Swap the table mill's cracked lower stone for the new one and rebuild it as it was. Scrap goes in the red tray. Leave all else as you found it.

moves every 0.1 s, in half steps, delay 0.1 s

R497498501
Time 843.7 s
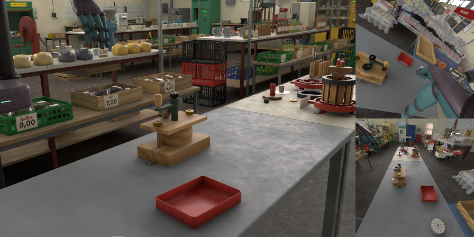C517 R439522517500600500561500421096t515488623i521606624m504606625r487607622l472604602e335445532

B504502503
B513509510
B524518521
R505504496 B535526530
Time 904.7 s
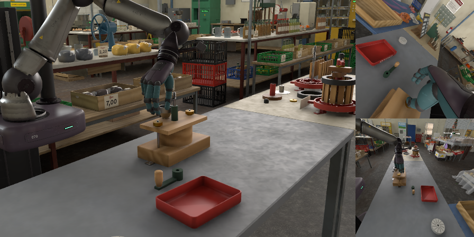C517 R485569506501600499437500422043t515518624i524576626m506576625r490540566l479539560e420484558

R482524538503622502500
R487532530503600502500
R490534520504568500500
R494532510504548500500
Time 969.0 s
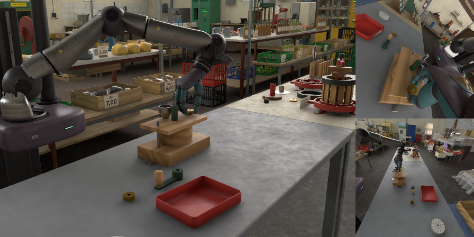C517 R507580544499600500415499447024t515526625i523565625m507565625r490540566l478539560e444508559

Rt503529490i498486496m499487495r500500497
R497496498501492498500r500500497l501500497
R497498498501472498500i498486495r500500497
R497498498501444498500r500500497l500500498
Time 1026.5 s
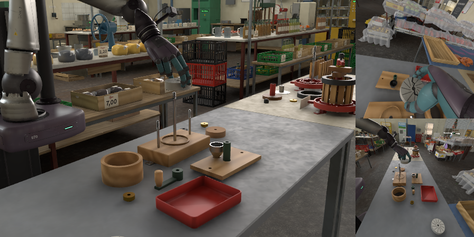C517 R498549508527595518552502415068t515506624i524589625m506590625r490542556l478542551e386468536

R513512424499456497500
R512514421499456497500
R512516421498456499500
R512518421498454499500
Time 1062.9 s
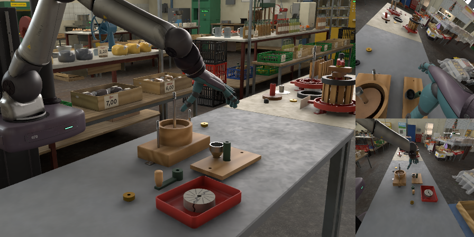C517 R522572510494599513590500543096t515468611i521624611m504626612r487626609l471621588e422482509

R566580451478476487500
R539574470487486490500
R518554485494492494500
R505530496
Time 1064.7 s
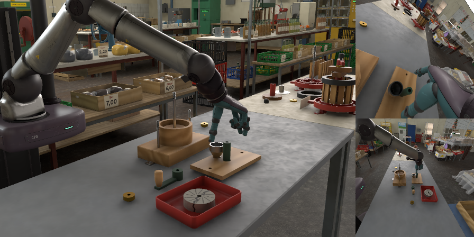C517 R534588501500600500583500556096t516488623i523606624m506607625r490540570l478539563e436497502

R496526500t500515501i500487501m500488500
R497538501t500513500i500489500m500488500r500500499
R497538501t500513500i500489500m500488500
R497526501t500513500i500489500m500488500
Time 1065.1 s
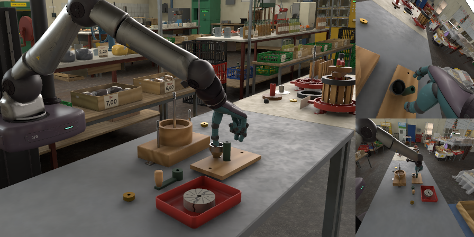C517 R534593501500600500583500556067t515508624i523590626m506590625r490540567l479539560e437498501

Rt500512500i500489500m500488500
Rt500508500i500489500m500488500
Rt500502500i500493500m500493500
Rt500502500i500494500m500495500
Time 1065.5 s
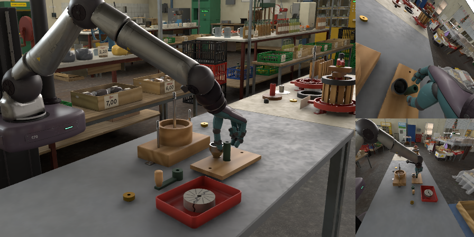C517 R534596501500600500583500556039t515521624i523575626m506575625r490540567l479539560e438500500

Ri500498500m500499500
Rt501510498i500495499m500495499r500500498l500500498
R498498499t500504500i500494500m500495500r500500499l500500499
Rt500503500l500500501
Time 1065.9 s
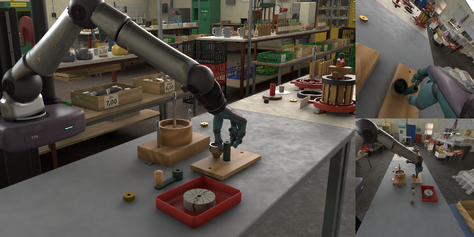C517 R534596501500600500583500556029t515526624i523570625m506570625r490540565l479539559e438500500

Rt499501501i500496500m500496500r500500501l500500501
Rt500503500i500494500m500495500
Rt500504500m500495500
Rt500504500i500495500m500495500
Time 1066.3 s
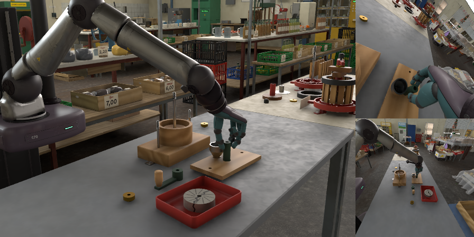C517 R534596501500600500583500556020t515529624i523563626m506564625r490540566l479539560e438500500

Rt500501500i500494500m500495500
Rt500499500i500496500m501495500
Rt500505499i500497499m500499499
Rt501514496i499495497m500496497r500501498l500500498
Rt502522493i498491496m499493496r500500497l501500497
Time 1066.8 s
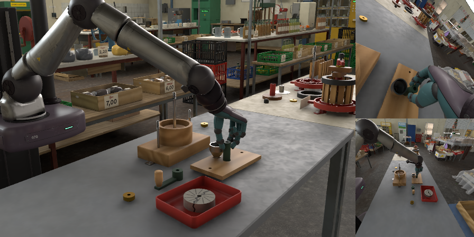C517 R534596501500600500583500556016t515529625i524559626m506560626r490540566l479539560e438500500

Rt502522492i498490496m500491496
R497492501t502521493r500500497l501501497
R497478501t502520493i498489496r500500497
R496456502l500500498
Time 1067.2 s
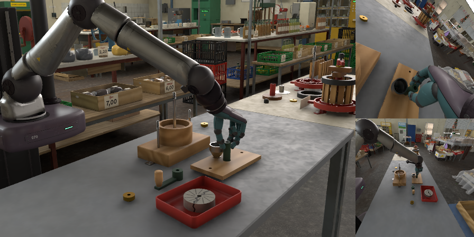C517 R534596501500600500583500556013t516532624i524559625m506560625r491540563l479539557e438500500

R492420505r500500497l500500498
R486390508
R475374515r499500497l500501498
R463372522500498500500e447440538
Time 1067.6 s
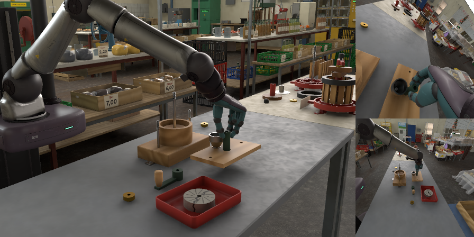C517 R533585502500600500583500556013t515532624i524559625m507560625r491540559l479540554e434495503

R453376532
R444380539500496500500r500501499l500501499
R437384544
R430392547500496500500
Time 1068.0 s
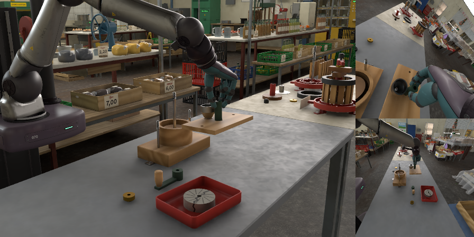C517 R526563507500600500582500557013t515532624i524559625m507560625r490540558l478541552e423483509

R423400552500496500500r500501499l500501499
R418406556500496500500
R410414561502494501500
R409428562m499490496r500502499
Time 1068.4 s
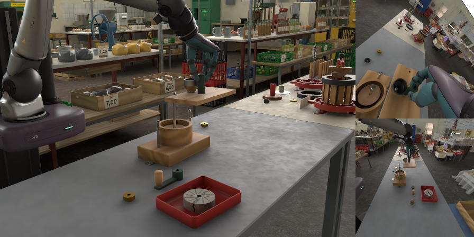C517 R513546516501600500581499559013t515532624i524559625m507560625r490541556l478542551e408474516

R412452562501494503500
R424478553499496502500
R447506534
R471524518
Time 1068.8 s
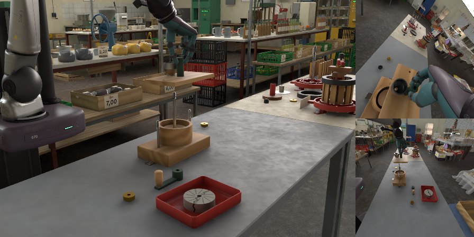C517 R500537526500600500579500561013t515532624i524559625m506560625r490543556l478542551e393469522

R487530506
R495526501
hold
hold
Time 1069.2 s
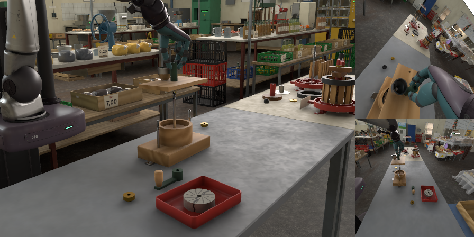C517 R495541529500600500579500561013t515532624i524559625m506560625r490543556l478542551e390468523

hold
R497502498500502500500
R497508498500504500500
R497510498
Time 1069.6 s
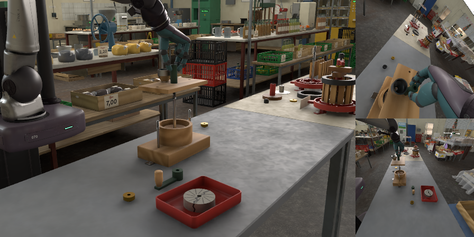C517 R495543529500600500579500561013t515532624i524559625m506560625r490543556l478542551e391468523

R497508501
R497506501
R496506500
R496506500
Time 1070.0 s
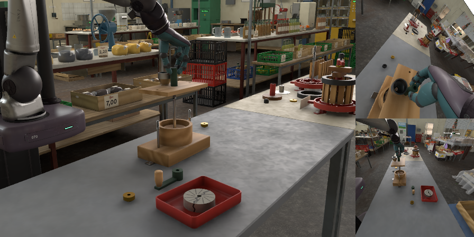C517 R495545529500600500580500560013t515532624i524559625m506560625r490543556l478542551e391468523

R496506500
hold
hold
hold
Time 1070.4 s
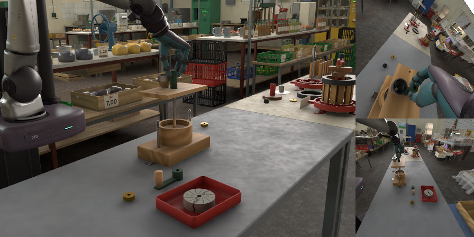C517 R495547529500600500580500560013t515532624i524559625m506560625r490543556l478542551e391468523

R498506499
R499518497
R499538497
R498554496
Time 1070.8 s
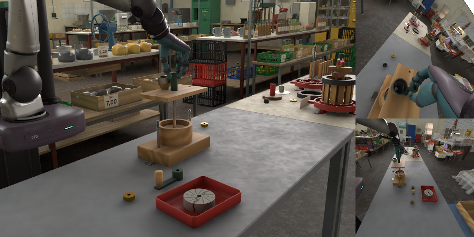C517 R495549529500600500580500560013t515532624i524559625m506560625r490543556l478542551e392469523

R497564498
R497562498
R497548501
R496534500
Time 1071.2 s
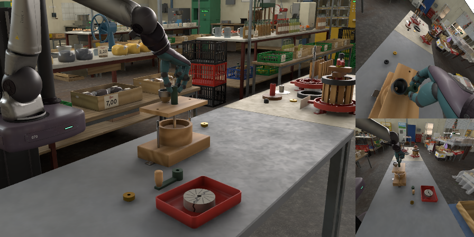C517 R495560528500600500580500560013t515532624i524559625m506560625r490543556l478542551e396470521

R496516500
hold
hold
hold
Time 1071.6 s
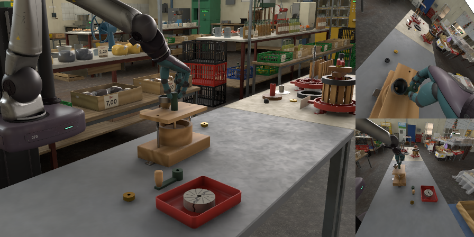C517 R495564528500600500580500560013t515532624i524559625m506560625r490543556l478542551e398470520

hold
R497498501
R497500501
R497502501
R498502499
R498504499
R498506499
